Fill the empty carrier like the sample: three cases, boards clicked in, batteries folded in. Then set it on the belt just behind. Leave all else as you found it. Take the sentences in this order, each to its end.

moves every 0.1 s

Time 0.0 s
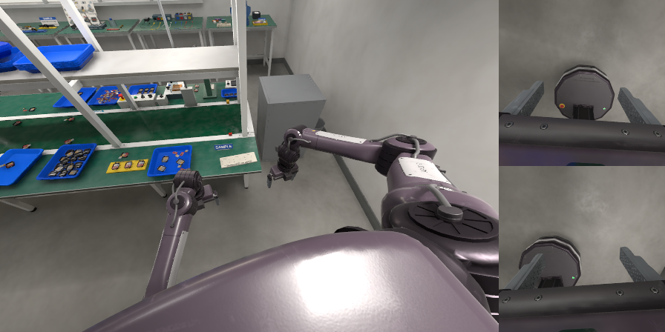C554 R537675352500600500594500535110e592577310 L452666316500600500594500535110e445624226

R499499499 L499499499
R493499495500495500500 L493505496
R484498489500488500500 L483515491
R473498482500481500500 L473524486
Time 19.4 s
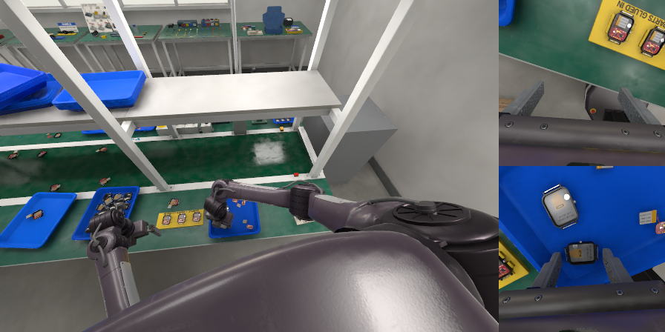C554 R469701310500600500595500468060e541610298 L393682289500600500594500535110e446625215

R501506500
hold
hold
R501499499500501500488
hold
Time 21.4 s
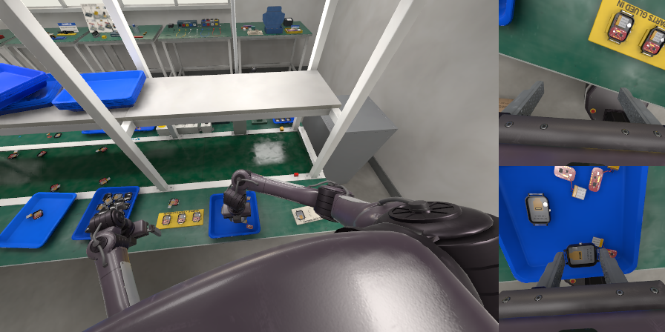C554 R490690313500600501599500514051e563610297 L392682289500600500594500535110e446625216

R556500506499471500500
R556500506499471499500
R555500507500471499500
R555500507500470500500
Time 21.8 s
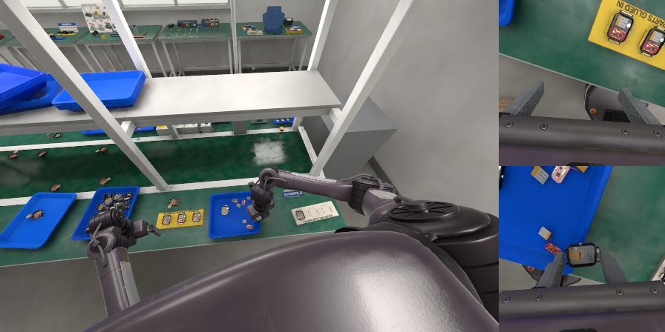C554 R514691316500600500584500555051e584601298 L392682289500600500594500535110e446625216

R555500506500470500500
R556499506500471500500
R555499507500471500500
R555500507500470500500
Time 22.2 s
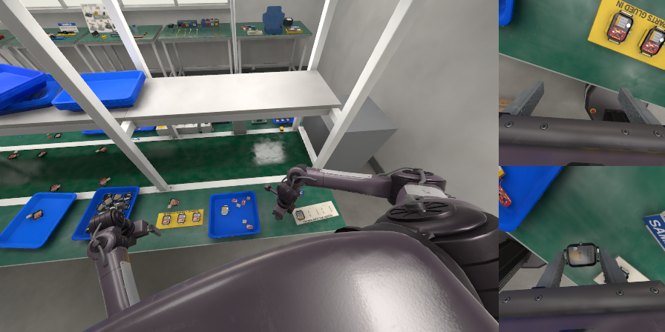C554 R539691320500600500551500586051e601588295 L392682289500600500594500535110e445625216

R554500506500470500500
R554499506500471500500
R555499506500471500500
R554501506500470500500
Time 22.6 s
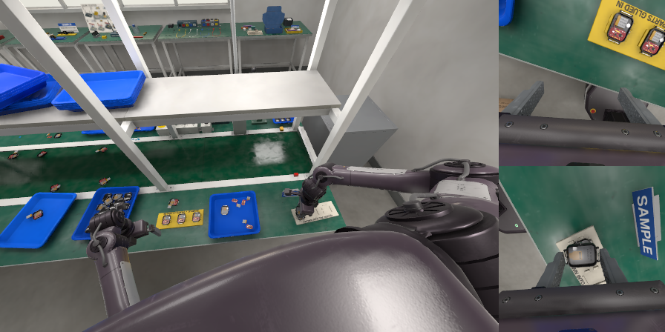C554 R560691322500600500515500599051e612574290 L392682289500600500594500535110e445625216

R551504506501472500500
R538510505501481500500
R524513502500490500500
R510509500500496500500
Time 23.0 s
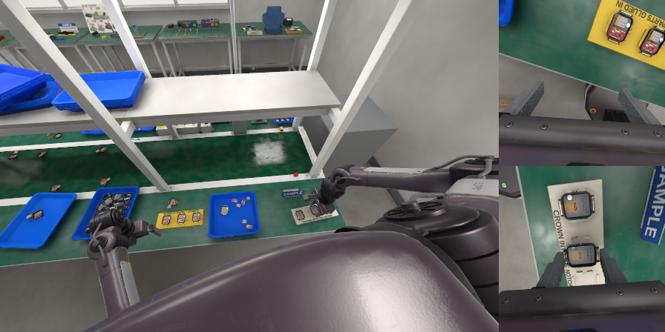C554 R580695325500600500479500598051e614570288 L392682289500600500594500535110e445625216

hold
hold
hold
hold
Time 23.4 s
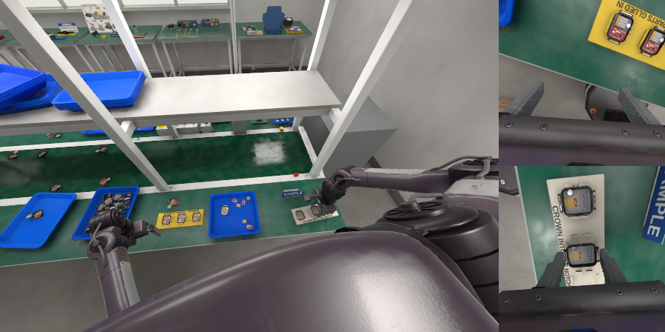C554 R581696325500600500479500598051e614570288 L392682289500600500594500535110e445625216

hold
hold
R499499499
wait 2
R499499499
hold
R499503499
R499511499
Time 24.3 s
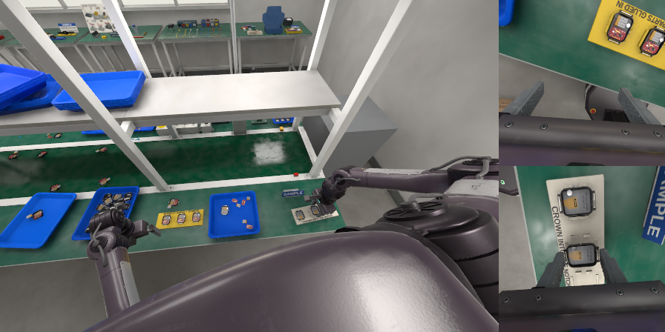C554 R580696325500600500479500598051e614570288 L392682289500600500594500535110e445625216

R499515498
R498513498
R499507498500500500510
R499502498500499500509
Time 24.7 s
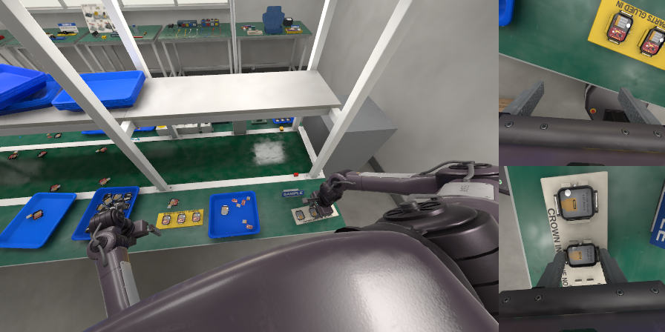C554 R580702325500600500479500598051e612575289 L392682289500600500594500535110e445625216

R499500499
R500500499500500500500
hold
hold
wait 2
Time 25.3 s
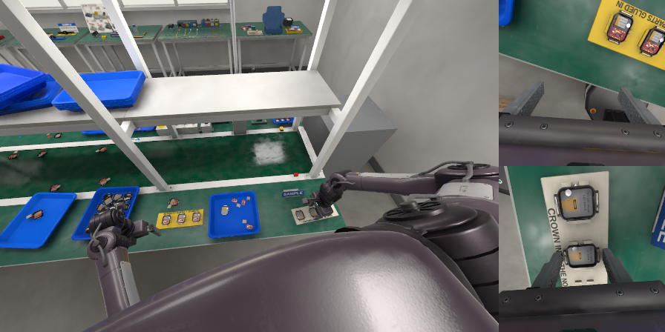C554 R580702325500600500478500598060e612575289 L392682289500600500594500535110e445625216

R497481499
R491466499500501500500
R472470500500503500500
R452483500500503500500
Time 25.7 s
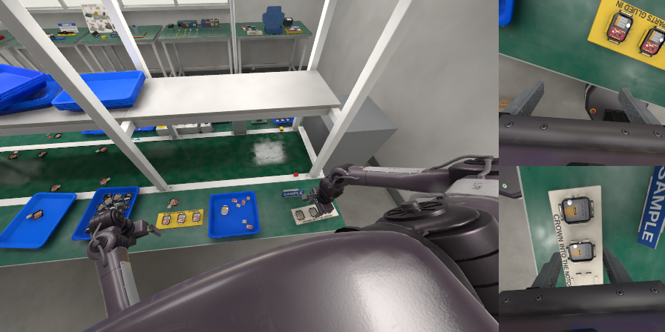C554 R574692325500600500480500598060e614570289 L392682289500600500594500535110e445625216

R441492502500503500500
R438498501500504500500
R439500500500504500500
R440499500500503499500
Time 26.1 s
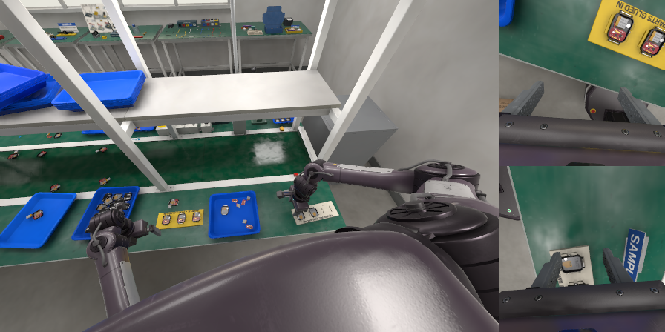C554 R549691326499600500486500599060e605582294 L392682289500600500594500535110e445625215

R440499500500503499500e462529520
R439499500500504500500
R440499501500504500500
R440499501500503500500
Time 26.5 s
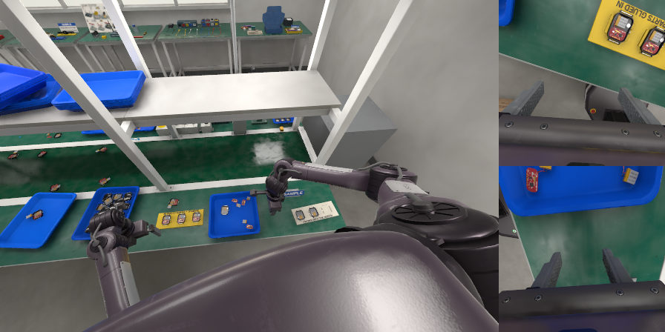C554 R522691326500600499491501600060e588595302 L392682289500600500594500535110e445625215

R440499500501503500500
R440499500501503500500
R440499500500504500500
R440499500500504500500
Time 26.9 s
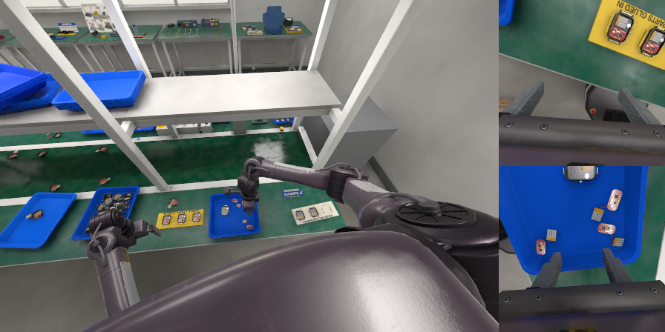C554 R496690327500600500496500600060e565602307 L392682289500600500594500535110e446625215

R441501500500503500500
R443503500500503501500
R457508500
R473513500501501500500
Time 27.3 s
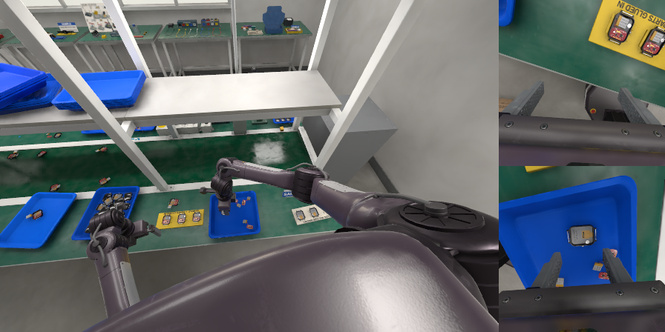C554 R472693328500600499500501600060e542603307 L393682289500600500594500535110e446625215

R489510500
R498503500
hold
hold
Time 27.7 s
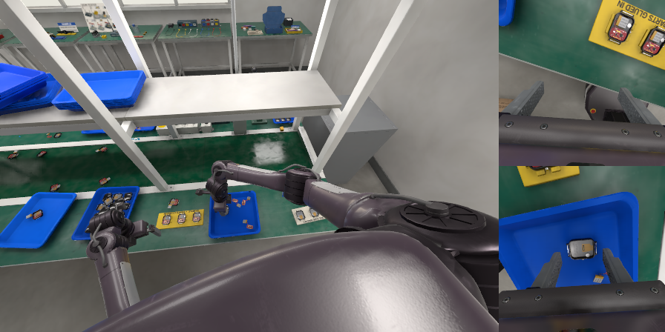C554 R469695328500600500501500600060e537602306 L393682289500600500594500535110e446625215

hold
hold
hold
R502500499
hold
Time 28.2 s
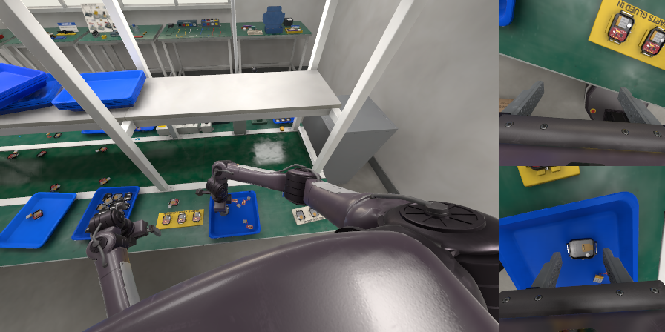C554 R469696328500600500501500600060e538603306 L393682289500600500594500535110e446625215

hold
hold
R501507500
R501515500
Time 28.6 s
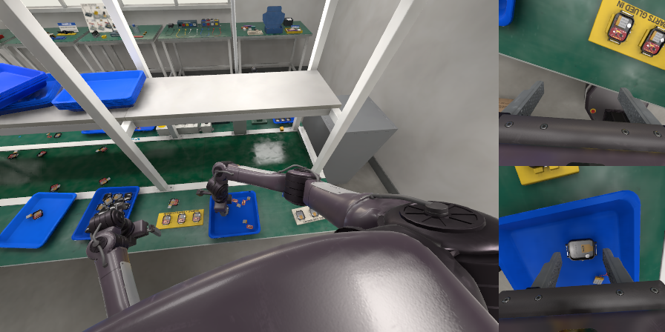C554 R469698328500600500501500600060e537603306 L393682289500600500594500535110e446625215

R501515499
R501511499
R501506500
hold
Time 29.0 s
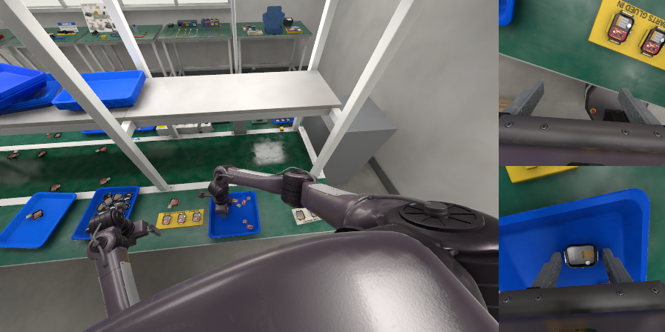C554 R469702328500600500501500600060e535603304 L393682289500600500594500535110e446625215

hold
R501498499500500501488
R501499499
hold
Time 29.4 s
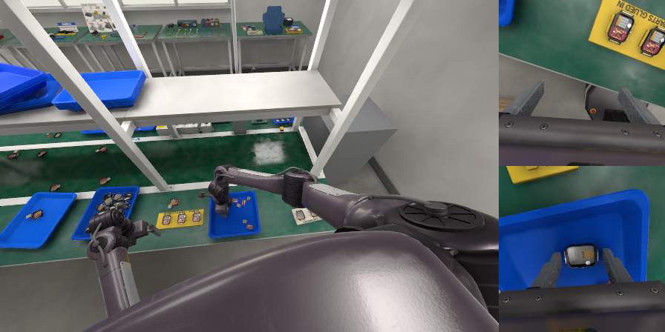C554 R469702328500600500501500600060e536604304 L393682289500600500594500535110e446625215

hold
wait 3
R501499499500500500496
hold
hold
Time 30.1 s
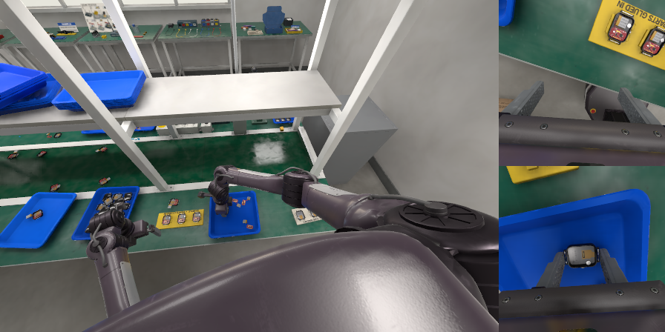C554 R469702328500600500501500600051e536604304 L393682289500600500594500535110e446625215

R502483499500504500500
R507468499500510500500
R526471500500521500500
R545481500500532499500e544506499
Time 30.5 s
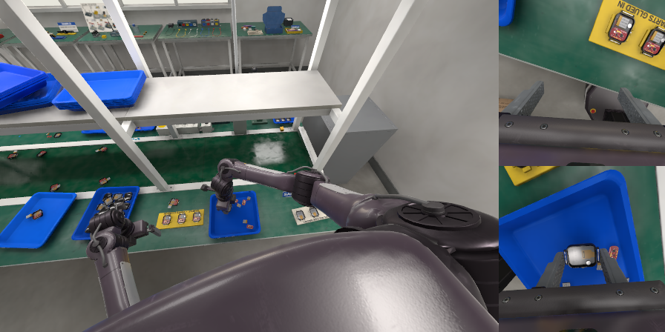C554 R477692328500600500524500597051e544604305 L393682289500600500594500535110e446625215

R556491500499536500500
R559497500499537500500
R560500499500537499500
R558500500500536499500
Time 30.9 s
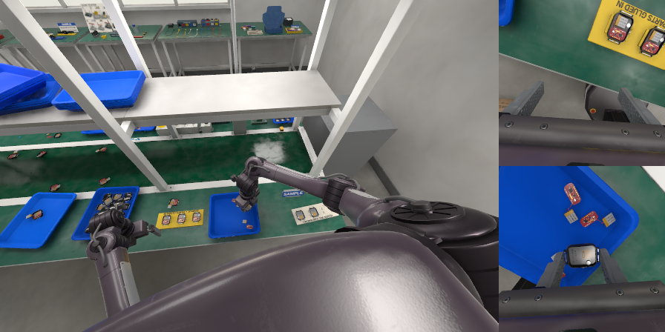C554 R501690328500600500572500569051e566607300 L392682289500600500594500535110e446625215

R558500500500536500500
R557500500500536500500
R558500499500536500500
R557500499500536500500
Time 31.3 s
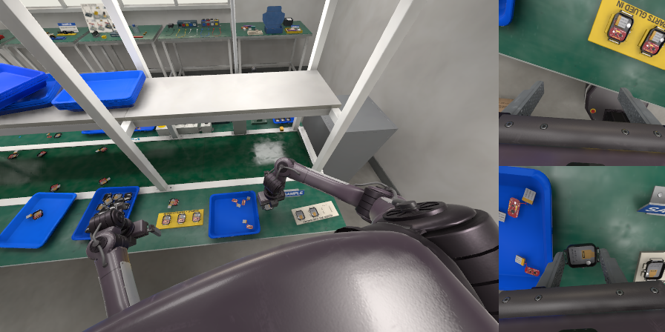C554 R526690328500600500598500521051e586604291 L392682289500600500594500535110e446625215

R557500499500537500500
R557500500500536500500
R557500500500536500500
R556499499500536499500
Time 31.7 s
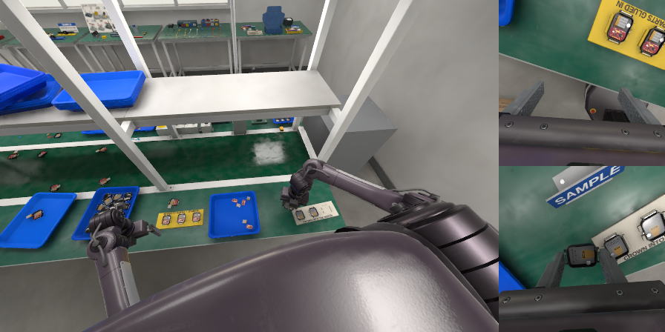C554 R551691329500600500594500466051e602596283 L392682289500600500594500535110e445625216

R557499499500536499500
R557500499500536500500e524473488
R557500499500537500500
R556499500500536500500
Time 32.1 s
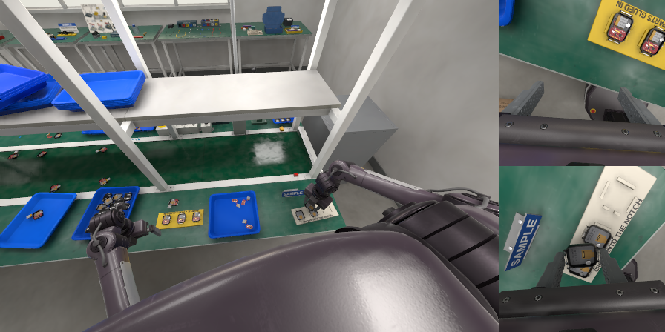C554 R576691329500600500562500421051e613585277 L392682289500600500594500535110e445625216

R555501499500536500500e512485487
R552503499500534499500e506499481
R540509499500524499500e499512481
R525514498500512499500e494518487
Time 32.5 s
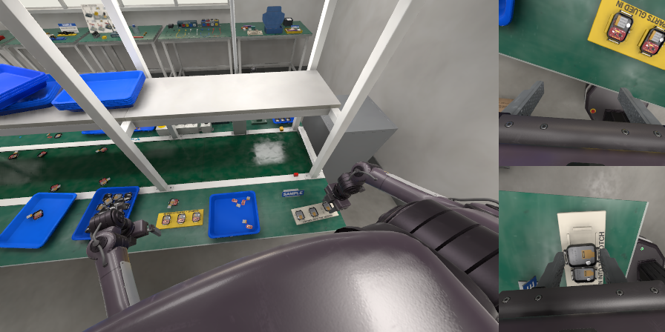C554 R596694329500600500523500403051e616583270 L392682289500600500594500535110e445625216

R511510498e495512493
R502503499501501500500
hold
R499499499500500500500
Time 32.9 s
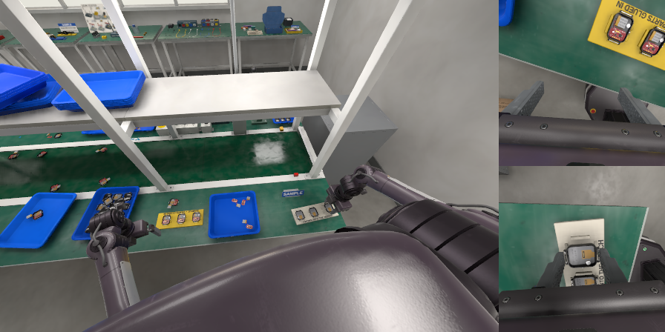C554 R598696329500600500521500402051e615586268 L392682289500600500594500535110e445625216

hold
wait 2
R500498499
R500502499
R499510499e492515497
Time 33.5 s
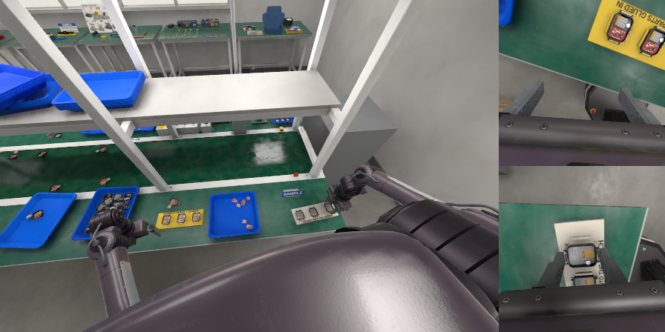C554 R598696329500600500522500402051e614586268 L392682289500600500594500535110e445625216

R498514499e489519496
R498512499
R499507500500500500510
R500503499500500500509
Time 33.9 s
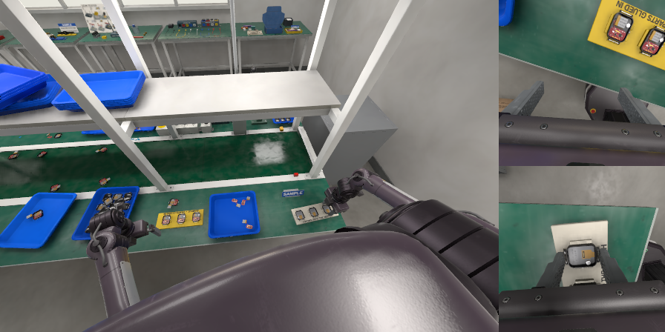C554 R598702329500600500521500402051e611592267 L392682289500600500594500535110e445625216

hold
hold
hold
hold
hold
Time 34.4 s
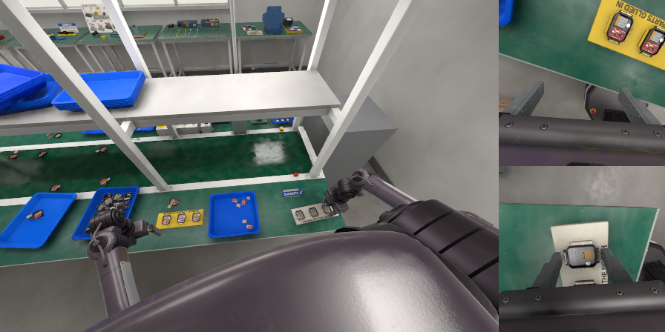C554 R598702329500600500522500402060e611592267 L392682289500600500594500535110e445625216

hold
hold
R499499499
R498498498
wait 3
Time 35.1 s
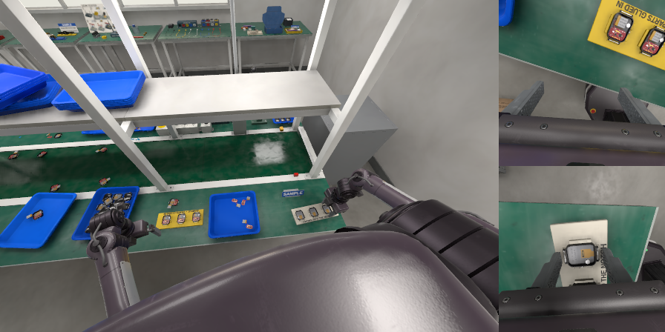C554 R598702329500600500522500402060e611592267 L392682289500600500594500535110e445625216

R497483499500497500466e502499494
R492468500500494500500e506494492
R475471501500490500500
R455482503500486500500
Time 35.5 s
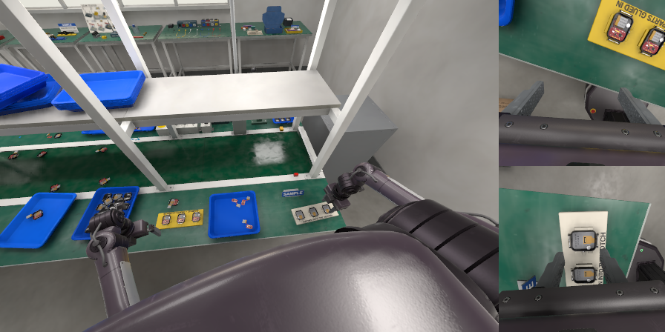C554 R592692330499600500530500405044e612590265 L392682289500600500594500535110e445625216

R444492504500483500500
R442497505500483500500
R442499505500483500500
R443499504500483500500
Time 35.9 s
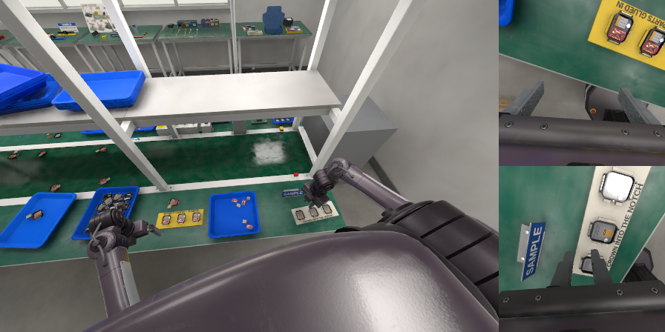C554 R568690332500600500553500415026e606598271 L392682289500600500594500535110e445625216

R443499504500483500500
R443499504501483500500
R442499504501483500500
R442499504500483500500
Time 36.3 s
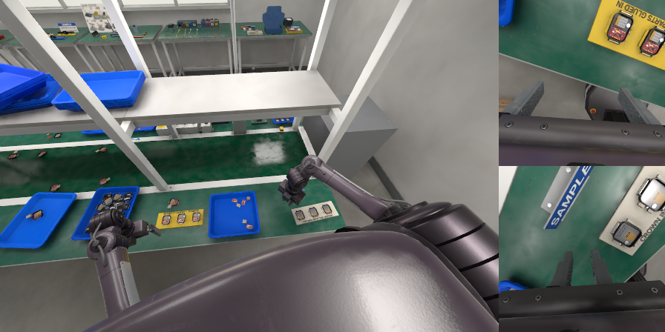C554 R543690334500600500574500432026e593607280 L392682289500600500594500535110e445625216

R442499504500483500500
R443499504500483500500
R443499504500483500500
R443499504500483501500
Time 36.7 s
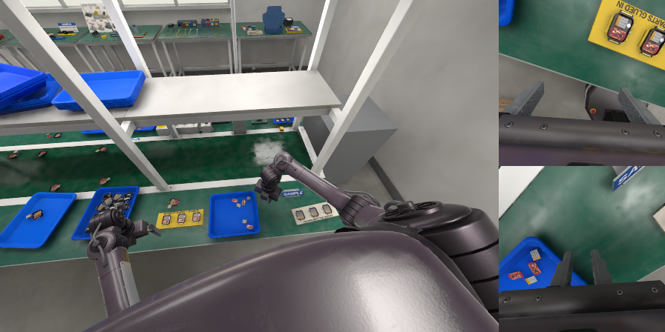C554 R521690336501600500587500451026e575612289 L392682289500600500594500535110e445625215

R444501504500483501500
R446503503500485500500
R459509502500489500500
R475513501501494500500
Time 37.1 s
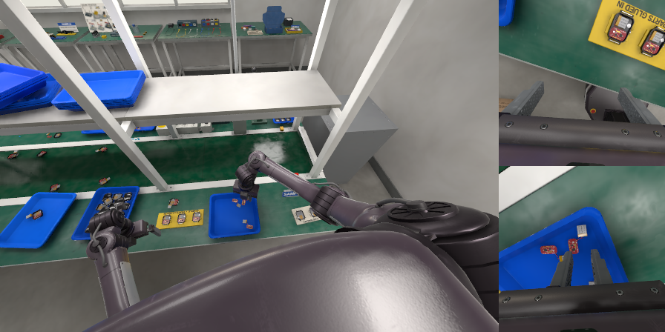C554 R497692338500600500596500473026e557612296 L392682289500600500594500535110e446625215

R490510500
R498503500500500501500
hold
hold
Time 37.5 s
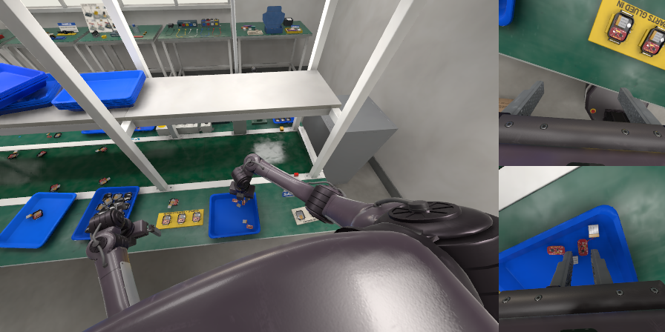C554 R492695339500600500597500476026e555612297 L392682289500600500594500535110e446625215

hold
R501499499
R501504499
R502514499
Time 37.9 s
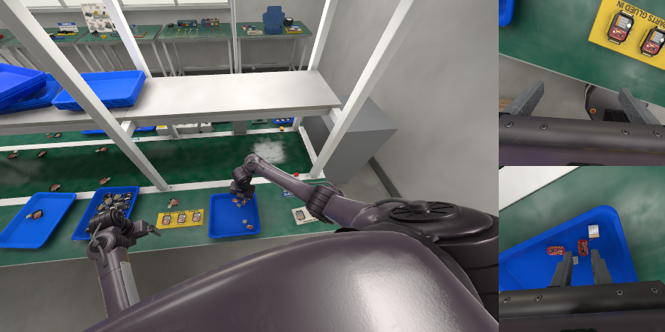C554 R492696339500600500597500476026e555612296 L393682289500600500594500535110e446625215

R502518499
R501516499
R500510499
hold
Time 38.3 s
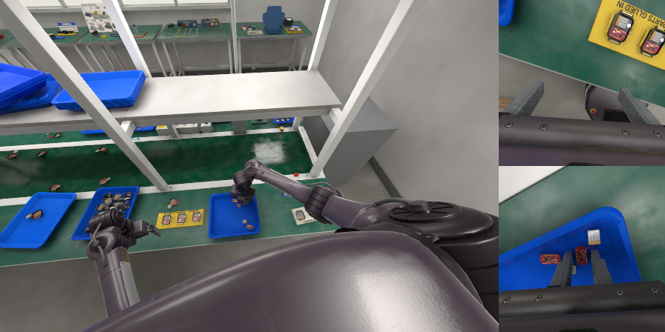C554 R493703338500600500597500476026e554612296 L392682289500600500594500535110e446625215

hold
R501499499500499500489
hold
hold
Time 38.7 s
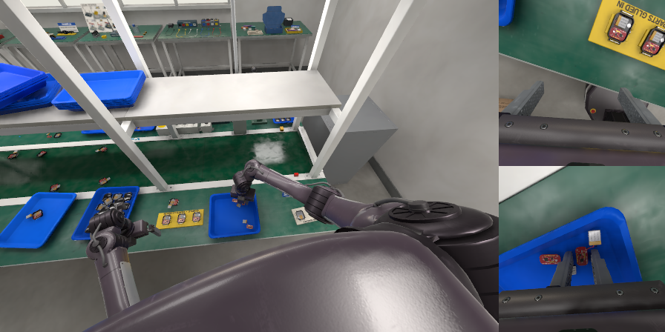C554 R493703339500600500597500477026e554612296 L392682289500600500594500535110e446625215

hold
hold
hold
R500500499500501500497
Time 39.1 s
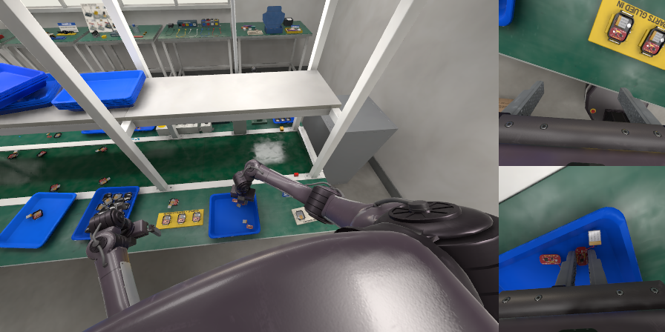C554 R493703339500600500597500477017e554612296 L392682289500600500594500535110e446625215

hold
hold
R501485499500497500500
R504470499500493500500e508496505
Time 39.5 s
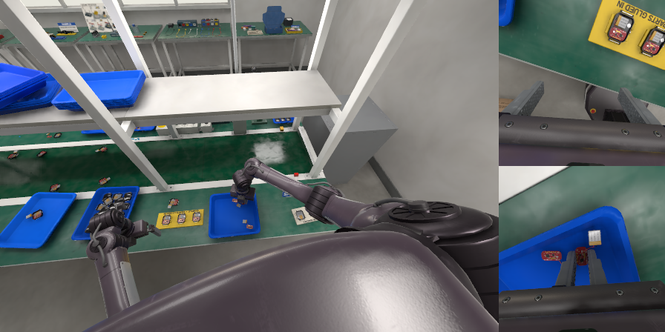C554 R493699338500600500598500479016e555612296 L392682289500600500594500535110e446625215

R516469497500482501500e519493506
R529476494500470500500
R539486491500464500500
R544495490500464500500
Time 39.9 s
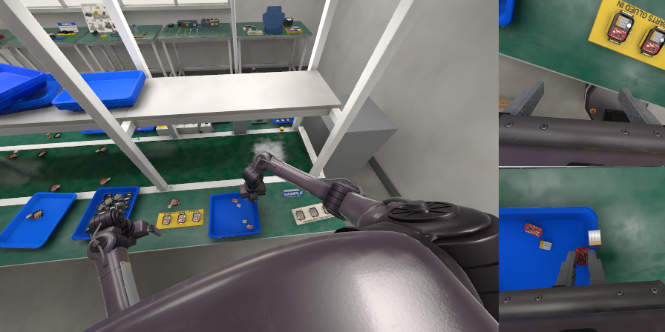C554 R506691336500600500597500524016e567609298 L392682289500600500594500535110e446625215

R546499490500464500500
R545500489500464500500
R545499490500464500500
R545500490500464500500
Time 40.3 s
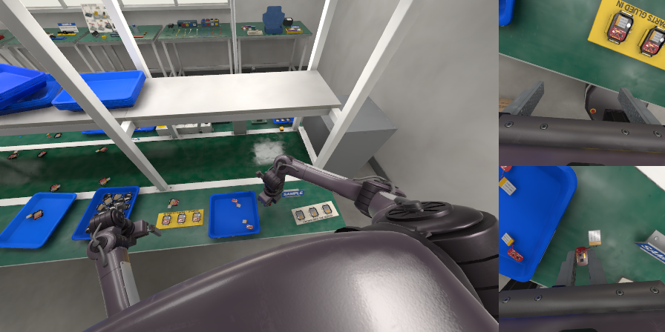C554 R525691332500600501570500571016e586602295 L392682289500600500594500535110e446625215

R545500490500464500500
R545499489500464499500
R545499490500464499500
R544500490499464500500
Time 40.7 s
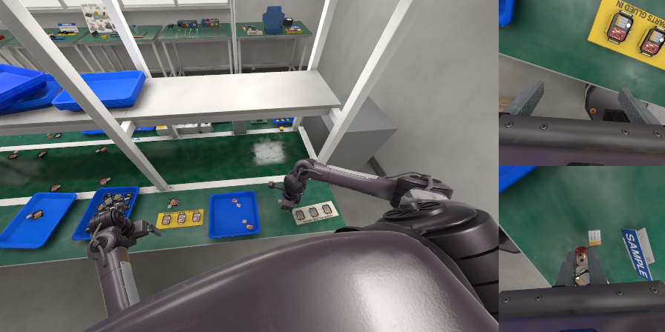C554 R545691327500600500523500597016e601591292 L392682289500600500594500535110e445625216

R543502490499464500500
R541505490500466500500
R531510492501476500500
R520513495501488500500
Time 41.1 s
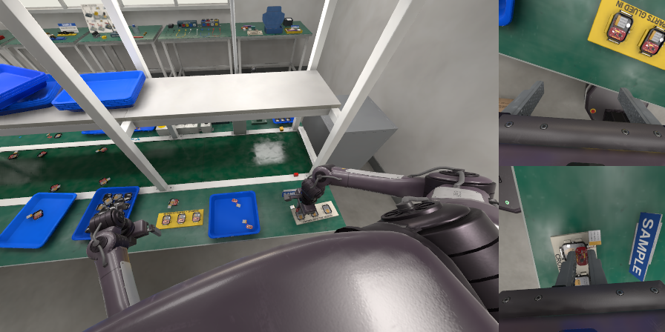C554 R560694324500600500481500598016e610581288 L392682289500600500594500535110e445625216

R509508497500495500500
R503502499
hold
hold
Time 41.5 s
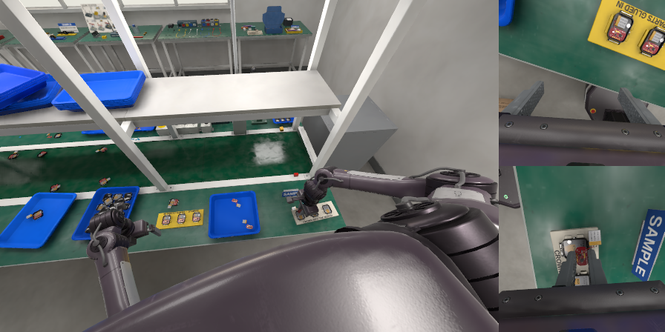C554 R562696324500600500478500598016e610580288 L392682289500600500594500535110e445625216

R499505498500502500500
R499511498500503500500
R499511499
R499508499500501500507
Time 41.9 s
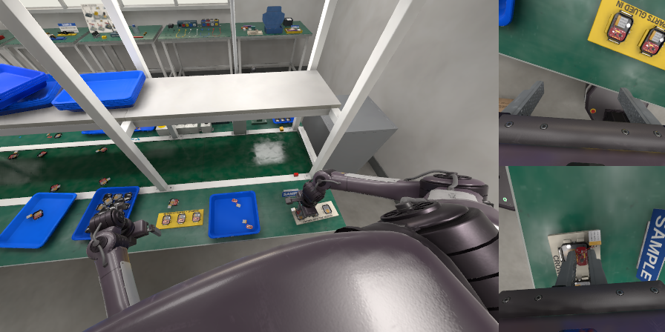C554 R562700324500600500481500598016e609583288 L392682289500600500594500535110e445625216

R500504499
hold
R499500499
hold
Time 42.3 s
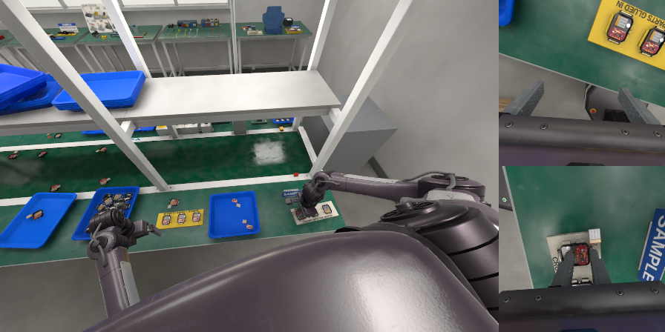C554 R562701324500600500481500598023e609584288 L392682289500600500594500535110e445625216

R499499499
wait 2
R500497500
R499495502
R497496507
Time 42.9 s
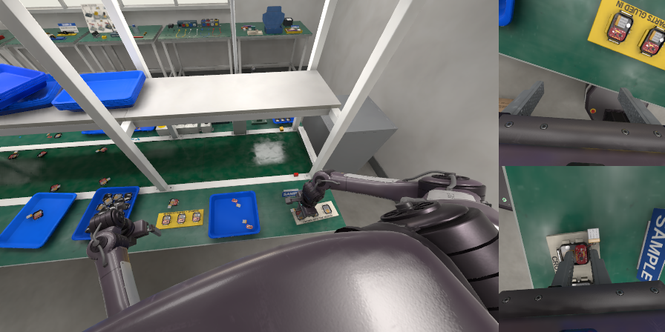C554 R562700324500600500481500598023e609584288 L392682289500600500594500535110e445625216

R497499510
R498503506
R499507502
R500509499
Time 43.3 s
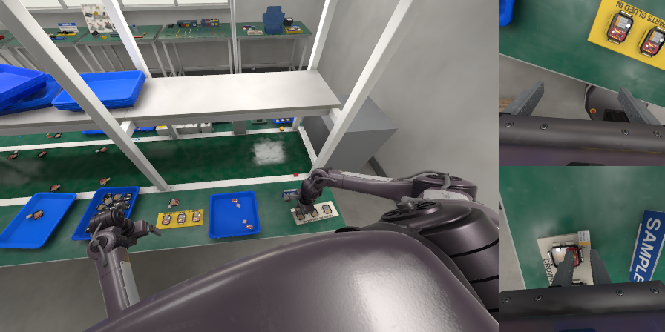C554 R561702327500600500481500598024e607586289 L392682289500600500594500535110e445625216

R500509499
R500510499
hold
hold
